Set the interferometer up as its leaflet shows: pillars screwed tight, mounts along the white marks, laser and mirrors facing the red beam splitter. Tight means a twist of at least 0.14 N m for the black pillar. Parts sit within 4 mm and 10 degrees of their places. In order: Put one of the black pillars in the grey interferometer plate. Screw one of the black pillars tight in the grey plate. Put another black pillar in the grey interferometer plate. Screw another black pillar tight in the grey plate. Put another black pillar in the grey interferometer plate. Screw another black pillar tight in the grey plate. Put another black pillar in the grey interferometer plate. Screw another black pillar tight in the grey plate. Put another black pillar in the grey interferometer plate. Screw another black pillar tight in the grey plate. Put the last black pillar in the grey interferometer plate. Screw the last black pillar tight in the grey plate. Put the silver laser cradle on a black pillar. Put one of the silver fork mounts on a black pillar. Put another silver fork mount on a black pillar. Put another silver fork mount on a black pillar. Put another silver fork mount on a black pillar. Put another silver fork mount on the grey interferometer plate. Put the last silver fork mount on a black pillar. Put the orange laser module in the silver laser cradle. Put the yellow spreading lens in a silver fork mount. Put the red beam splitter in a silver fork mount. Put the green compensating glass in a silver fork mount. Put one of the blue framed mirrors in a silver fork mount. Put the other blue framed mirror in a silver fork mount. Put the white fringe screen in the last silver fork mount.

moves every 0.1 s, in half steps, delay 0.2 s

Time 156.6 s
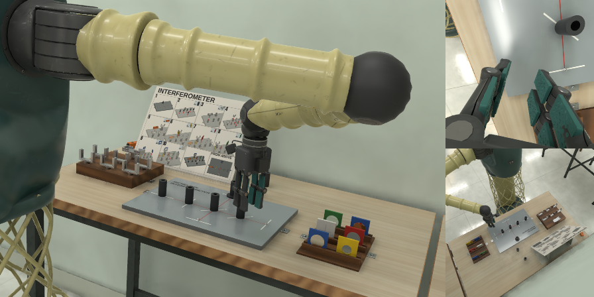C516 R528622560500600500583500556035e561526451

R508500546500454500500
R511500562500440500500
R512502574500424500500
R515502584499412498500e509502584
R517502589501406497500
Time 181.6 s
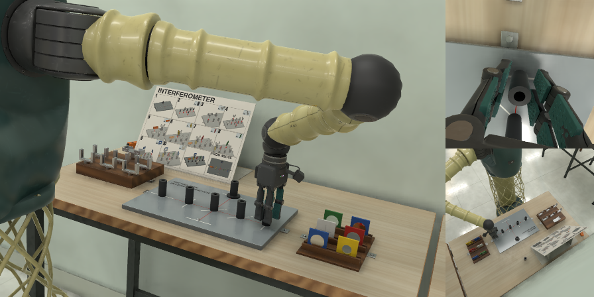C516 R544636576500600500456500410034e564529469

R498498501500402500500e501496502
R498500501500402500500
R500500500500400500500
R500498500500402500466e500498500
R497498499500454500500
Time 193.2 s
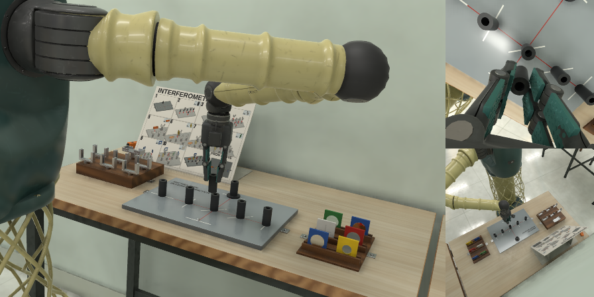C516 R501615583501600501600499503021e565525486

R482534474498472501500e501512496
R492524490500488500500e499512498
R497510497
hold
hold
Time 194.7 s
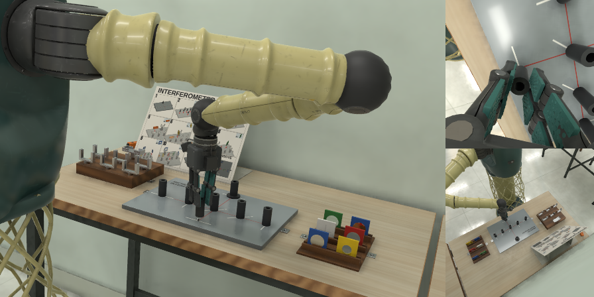C516 R496629574500600500588500547021e565529485

R497512499500544500500e499518496
R497512499500584500500e499524492
R500512500501600502500e499522490
R500512500501604502500e497522492
R500512500500604500500e498520494
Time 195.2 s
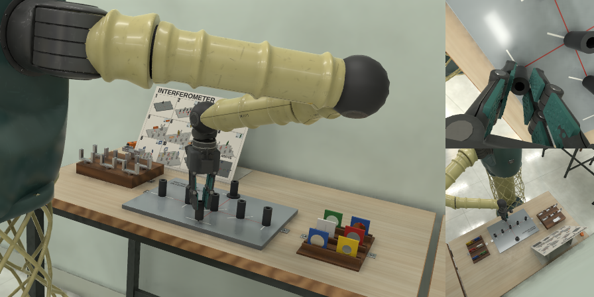C516 R496630574501600500600499507021e564532483

R500512500500604500500e497520497
R500512500500606500500e498520494
R502512499498604501500e498520494
R501502497498604501500e498514494
R499502498499604498500
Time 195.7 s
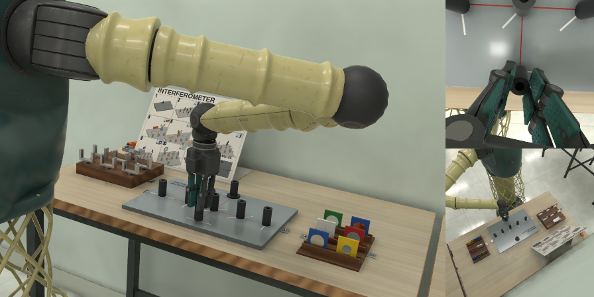C516 R496631574500600501561500420021e564537482

R499502498499604498500e498518494
R499502498500604500500
R499502498500604500500
R499502498500604500500e497516492
R499502498500604500500
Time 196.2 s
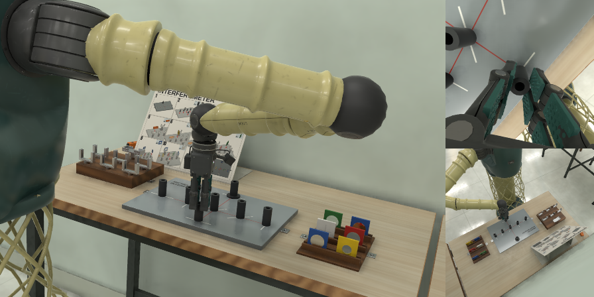C516 R496631574500600500477500403021e564540480

R499502498500604500500
R499502498500604500500e497516492
R499502498500604500500
R499502498500604500500e497518491
R499502498500604500500
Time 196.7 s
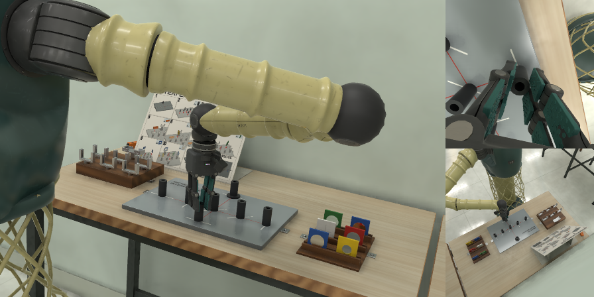C516 R496631574500600500403500475021e563544479

R499502498500604500500
R499502498500604500500e497514492
R499502498500604500500
R499502498500604500500e497518491
R499502498500604500500
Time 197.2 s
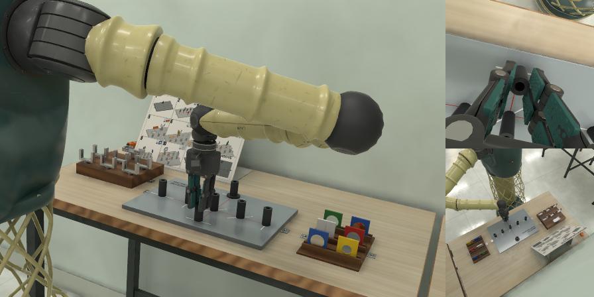C516 R496631574500600500426500567021e562548477

R499502498500604500500
R499502498500604500500e495516493
R499502498500602500500
R499502498500602500500e495518491
R499502498500578500500
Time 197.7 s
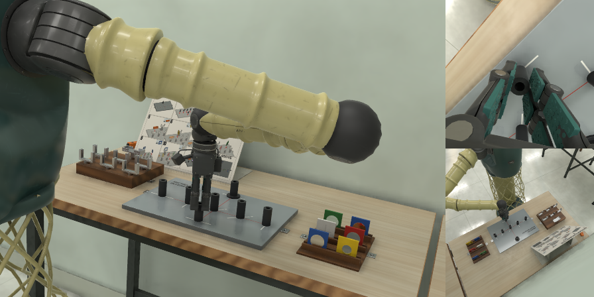C516 R496631574500600500515500599021e561552475

R499500498500536500500
hold
hold
R499502498500500500515
R499502498500500500513
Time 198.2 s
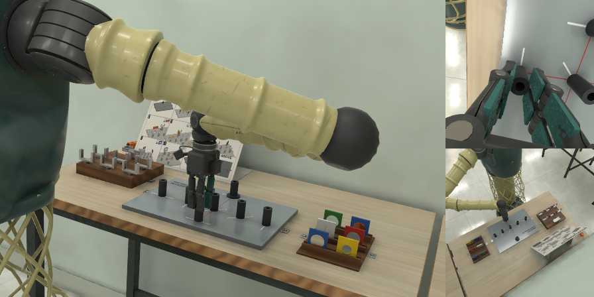C516 R496631574500600500556500583021e561554475

hold
hold
R499500503
R499508503
R498518501
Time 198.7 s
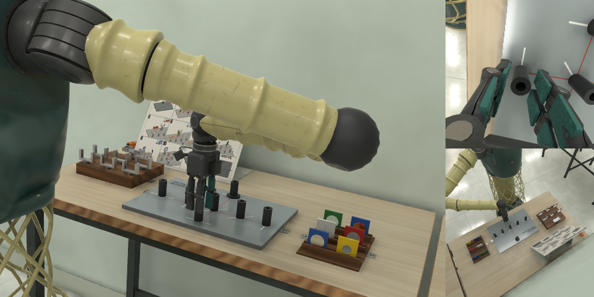C516 R496632574500600500556500583035e561554475

R500520500
R500518500500490500500
R498510501500452500500
R498502501500414500500e502492506
R500498500500398500500
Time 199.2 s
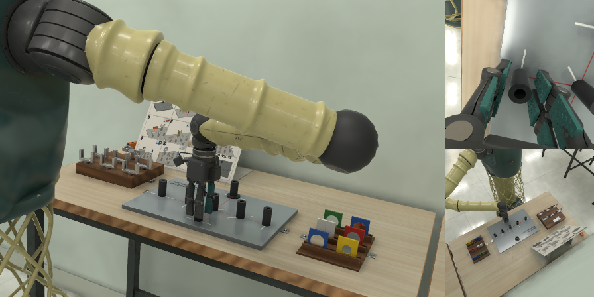C516 R496636574500600500549500587034e560555475

R499500498500396500500
R500500500500396500500e504486505
R500500500500398500500
R500498500500398500500e504486505
R498498501500396500500
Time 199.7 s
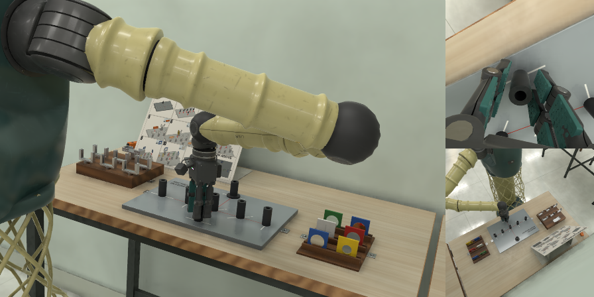C516 R496636574500600500447500585034e562551477

R498498501500396500500e505484507
R500500500500396500500
R500500500500396500500e503488503
R500498500500396500500
R500500500500398500500
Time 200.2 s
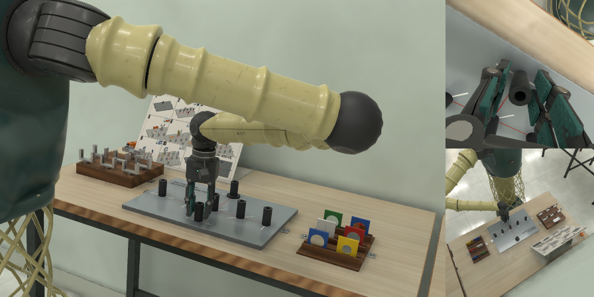C516 R496636574500600500401500512034e562547479

R498500501500398500500e503486508
R498498501500396500500
R499498498500396500500e501488504
R500498500500396500500
R498502501498396501500
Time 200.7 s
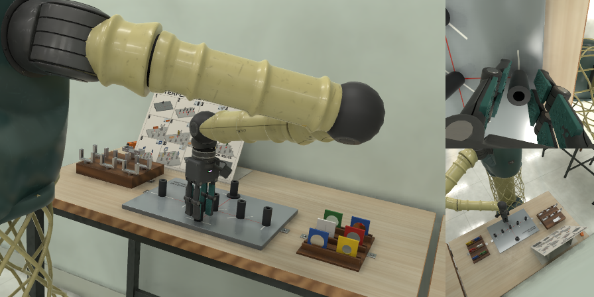C516 R496636574500600500444501417034e563542481

R499500503500396500500e501486510
R500498500500396500500
R499498498500398500500e502484506
R498498501500398500500
R498500501500396500500e500488511
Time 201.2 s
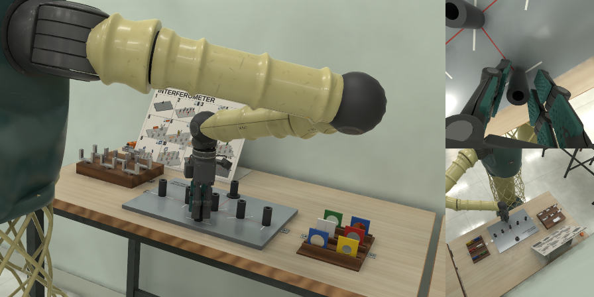C516 R496636574500600500530500405034e564538483

R501500502500396500500
R500500500500406500478e501486508
R500498500499476498500
R498498501499558498500e499510498
R501498497500598500500
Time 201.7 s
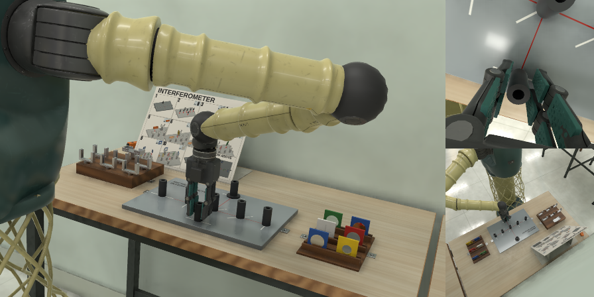C516 R496636574500600500591500459022e564534486

R501498497500604500500e498518488
R501498497500604500500
R501498497500606500500e497518491
R500498500498606501500
R499498498500606500500e497518491
